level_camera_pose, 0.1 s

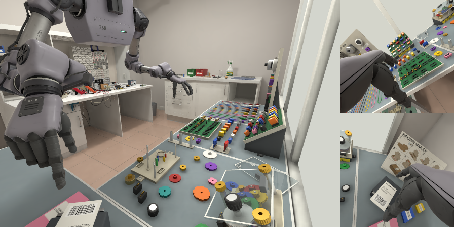R -214 187 259, 8 100 3, 30 0 -95, 72, tips 15 -12 123, 26 105 125, 5 44 74, -11 40 67, -27 38 60. L 73 201 1004, 20 97 -13, -82 24 53, 96, tips 15 12 123, 26 -105 124, 5 -106 125, -16 -106 122, -40 -102 103. Base. Camera 391, 0 31 95, 100 1 0
R447547315508600503530500405072t500500500i500500500m500500500r500500500l500500500 L518550501520597487418524553096t500500500i500500500m500500500r500500500l500500500 B500500500

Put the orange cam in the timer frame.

R446547315508600502530500405072i500499500 B535551501
